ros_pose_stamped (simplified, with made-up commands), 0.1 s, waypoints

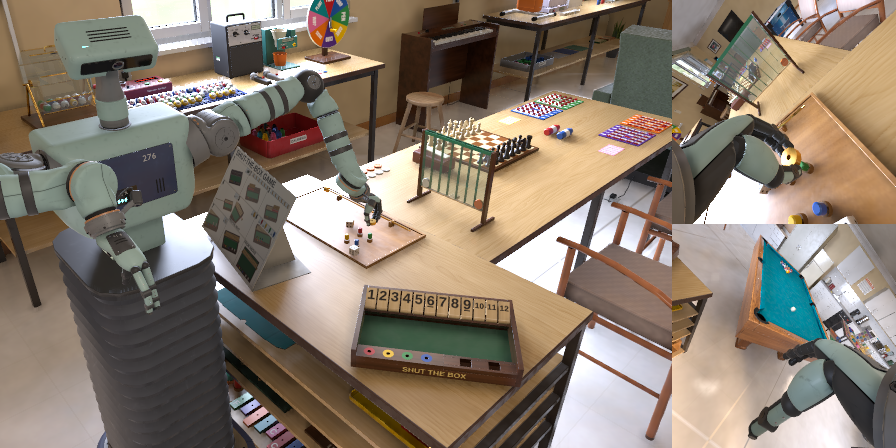R 433 -174 382, 0 0 -100, 100 0 0, 81, tips 13 -10 103, 20 89 104, 5 90 105. L 181 674 97, 0 0 -100, 16 -99 0, 19, tips 13 -24 104, 20 -56 105, 5 -55 105. Base. Camera 1237 -462 973, -63 59 -50, 68 74 1
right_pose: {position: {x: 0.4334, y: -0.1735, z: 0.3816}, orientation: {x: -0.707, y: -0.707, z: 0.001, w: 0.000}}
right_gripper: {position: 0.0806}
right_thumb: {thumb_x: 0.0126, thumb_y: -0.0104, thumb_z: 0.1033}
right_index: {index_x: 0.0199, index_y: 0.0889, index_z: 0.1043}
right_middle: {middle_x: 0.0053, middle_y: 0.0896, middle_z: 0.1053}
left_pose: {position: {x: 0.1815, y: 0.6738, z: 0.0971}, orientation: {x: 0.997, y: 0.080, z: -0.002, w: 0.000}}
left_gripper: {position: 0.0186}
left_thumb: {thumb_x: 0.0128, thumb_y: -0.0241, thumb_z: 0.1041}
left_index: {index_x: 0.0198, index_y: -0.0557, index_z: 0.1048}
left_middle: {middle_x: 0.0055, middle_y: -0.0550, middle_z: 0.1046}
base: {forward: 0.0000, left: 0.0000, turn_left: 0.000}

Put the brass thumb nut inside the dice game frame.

right_pose: {position: {x: 0.4328, y: -0.1727, z: 0.3820}, orientation: {x: -0.707, y: -0.707, z: 0.001, w: 0.001}}
right_thumb: {thumb_x: 0.0126, thumb_y: -0.0103, thumb_z: 0.1033}
right_index: {index_x: 0.0200, index_y: 0.0889, index_z: 0.1043}
right_middle: {middle_x: 0.0054, middle_y: 0.0896, middle_z: 0.1053}
left_pose: {position: {x: 0.2478, y: 0.6522, z: 0.1049}, orientation: {x: 1.000, y: -0.010, z: 0.001, w: -0.002}}
left_gripper: {position: 0.0048}
left_thumb: {thumb_x: 0.0135, thumb_y: -0.0335, thumb_z: 0.1017}
left_index: {index_x: 0.0191, index_y: -0.0506, index_z: 0.1034}
left_middle: {middle_x: 0.0054, middle_y: -0.0522, middle_z: 0.1037}
base: {forward: -0.0002, left: 0.0001, turn_left: 0.000}
